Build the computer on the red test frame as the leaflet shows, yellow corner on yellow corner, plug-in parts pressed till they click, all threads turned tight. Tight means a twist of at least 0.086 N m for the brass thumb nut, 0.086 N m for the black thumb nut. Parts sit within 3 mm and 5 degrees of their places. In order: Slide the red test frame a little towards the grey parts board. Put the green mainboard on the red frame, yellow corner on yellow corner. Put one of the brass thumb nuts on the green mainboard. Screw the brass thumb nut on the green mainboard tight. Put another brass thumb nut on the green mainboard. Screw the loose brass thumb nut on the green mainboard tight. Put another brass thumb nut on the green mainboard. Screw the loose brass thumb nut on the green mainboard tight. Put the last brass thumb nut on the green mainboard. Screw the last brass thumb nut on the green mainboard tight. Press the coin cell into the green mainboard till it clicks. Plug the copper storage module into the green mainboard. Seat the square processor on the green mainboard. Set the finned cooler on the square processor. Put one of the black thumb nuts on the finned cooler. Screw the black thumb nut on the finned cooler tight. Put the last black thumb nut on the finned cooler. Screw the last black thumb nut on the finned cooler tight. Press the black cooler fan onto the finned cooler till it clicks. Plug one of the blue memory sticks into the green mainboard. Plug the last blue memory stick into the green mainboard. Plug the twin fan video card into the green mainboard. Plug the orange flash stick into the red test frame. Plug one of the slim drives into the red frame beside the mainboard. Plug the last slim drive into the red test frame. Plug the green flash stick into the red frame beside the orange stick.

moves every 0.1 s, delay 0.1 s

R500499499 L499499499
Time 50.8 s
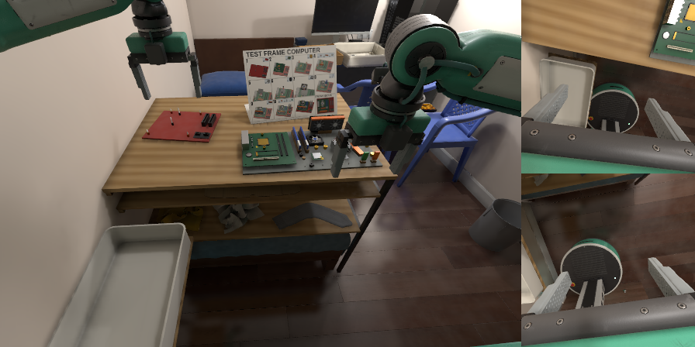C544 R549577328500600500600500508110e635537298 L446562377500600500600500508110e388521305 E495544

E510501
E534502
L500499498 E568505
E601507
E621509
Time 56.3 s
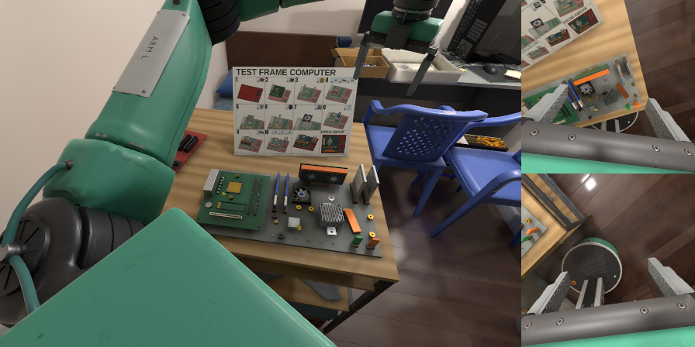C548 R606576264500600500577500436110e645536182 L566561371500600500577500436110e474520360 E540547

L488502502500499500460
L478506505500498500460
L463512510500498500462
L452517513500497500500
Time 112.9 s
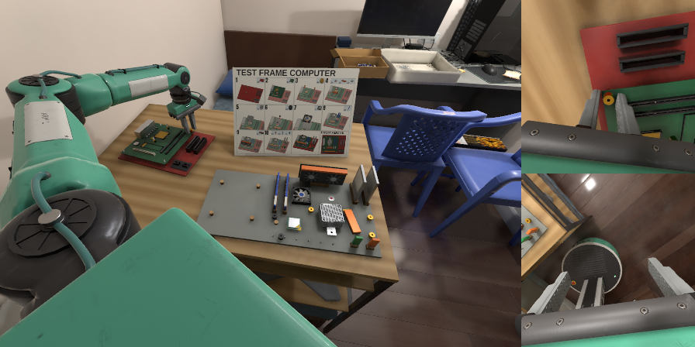C548 R606577264500600500577500436110e646535181 L428636432501600500440501420022e390560349 E540547

hold
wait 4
L501490499
L502483497500499500500
L510483489500495500500
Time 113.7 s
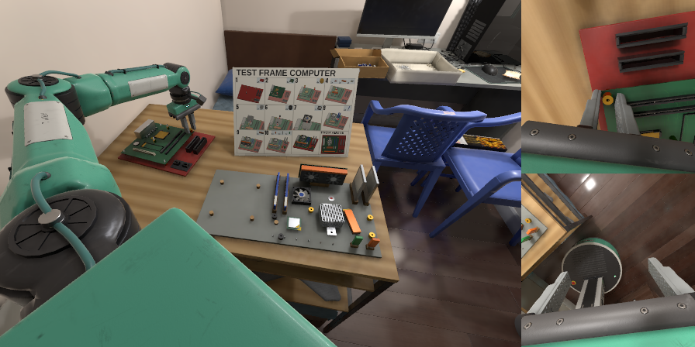C548 R606576264500600500577500436110e646535181 L428635432501600500440500420021e390560348 E540547

L519488479500491500500
L532490468500486500500
L540491460500482500500
L547493455500479500500
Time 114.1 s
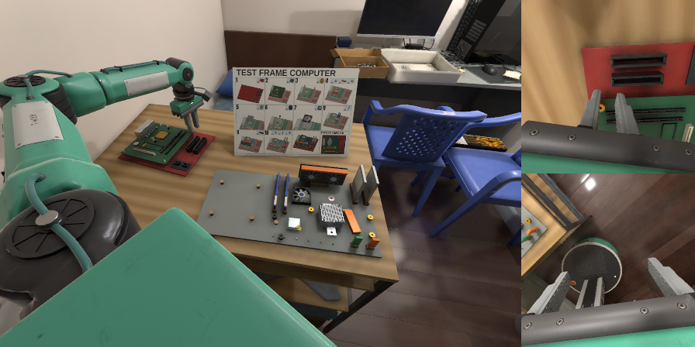C548 R606576264500600500577500436110e646535181 L436630424501600500450500413021e387559346 E540547

L548495454500478500500
L551495455500477500500
L551496456500477500500
L553497456500477499500
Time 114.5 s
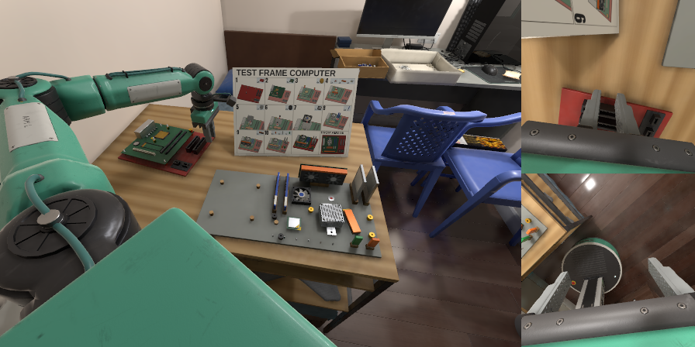C548 R606576264500600500577500436110e646535181 L456628406501600501480501402021e386559345 E540547

Re500500500 L553497457499478499500e520499516
L554497458499478500500e526498520
L554497460500477500500e530499522
L555498460500477500500e537501524
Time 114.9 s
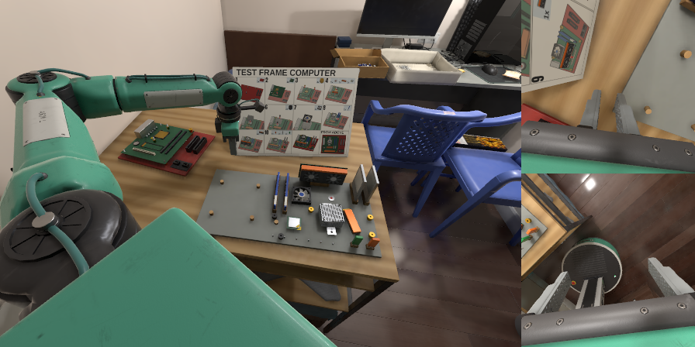C548 R606576264500600500577500436110e646535181 L478627389500600501512501401021e393559351 E540547

L555498461500477499500e541501524
L556499462499477499500
L556499464499478499500
L557499464500478500500
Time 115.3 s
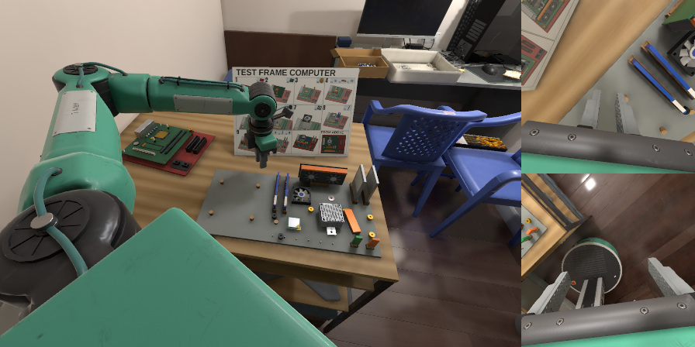C548 R606576264500600500577500436110e646535181 L501626373500600501544501410021e409559360 E540547

L558499466500477500500e560503519
L558500467500477500500e563502516
L558500468500477499500e565503511
L559500469500477499500e564504507
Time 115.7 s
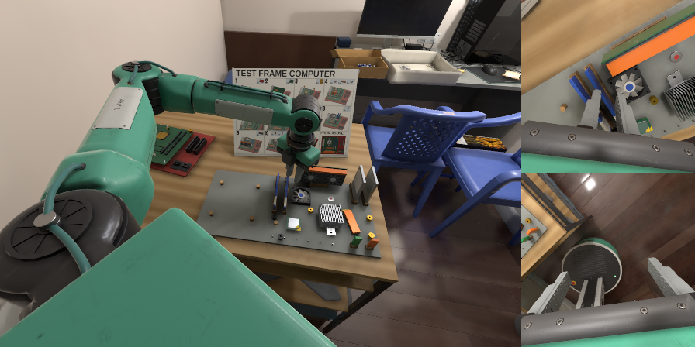C547 R606576264500600500577500436110e646535181 L525626359500600501571501429021e433561368 E540547

L560499470500478499500
L560503471500478500500
L560502473500478499500
L557503475500479499500e561505489
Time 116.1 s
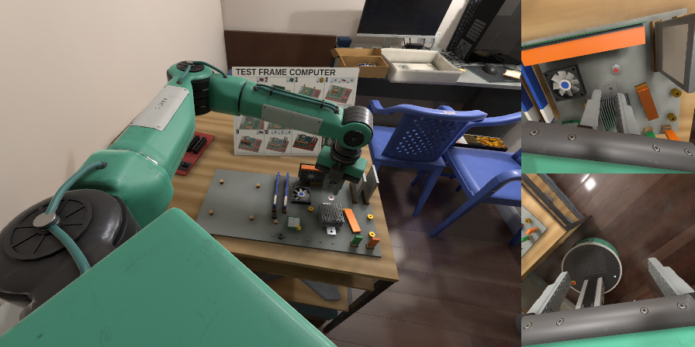C548 R606576264500600500577500436110e645534181 L550627346499600501590501455021e461562370 E540547

L552504477500480499500e554504487
L540505483500485499500
L527506490500490499500
L513504496500495499500
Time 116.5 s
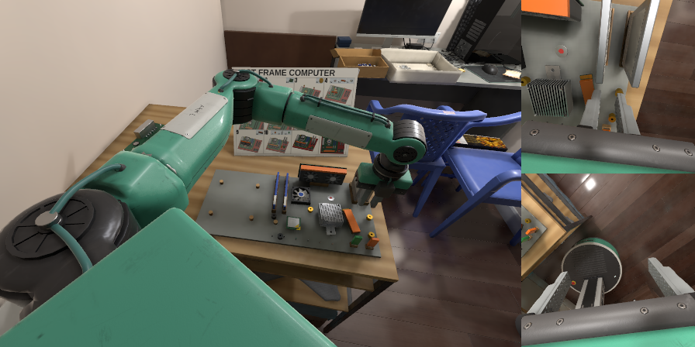C547 R606576264500600500577500436110e645535181 L572629337499600500598501482021e484565365 E540547

hold
hold
hold
hold
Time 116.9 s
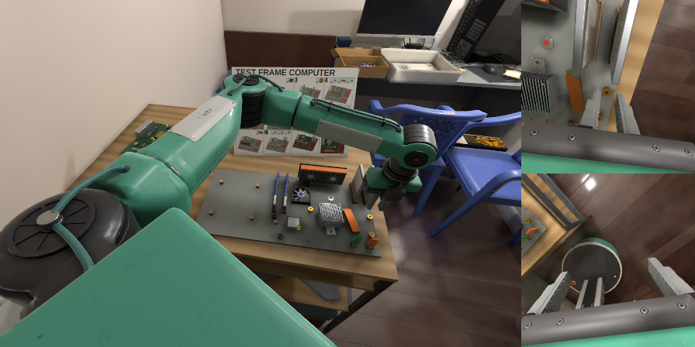C548 R606576264500600500577500436110e645534181 L576630336499600500599500486021e487566364 E540547

hold
L498499501
L497500501
L497500501
hold
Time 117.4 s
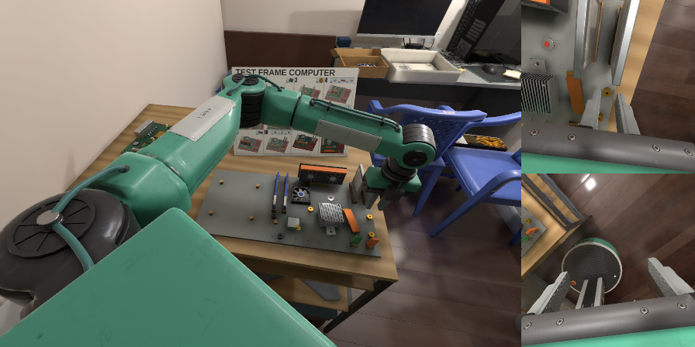C548 R606576264500600500577500436110e645535181 L575630336500600500599500486021e487566364 E540547

hold
L498506495
L498513491
L499517492500500499500
